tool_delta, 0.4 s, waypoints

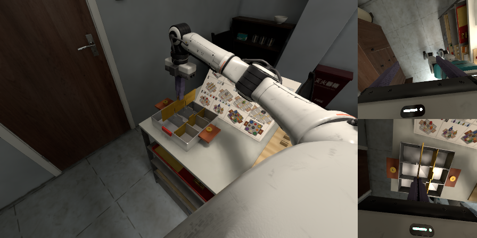R 6 399 552, 1 100 -1, 73 -1 -68, 3. L -396 77 -73, 0 100 0, 82 0 57, 128. Base. Head -34 45. Camera 573, 0 70 71, 100 0 0

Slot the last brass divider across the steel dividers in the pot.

R504491504501500501497 L499500500500500500500 B500500500 E501500
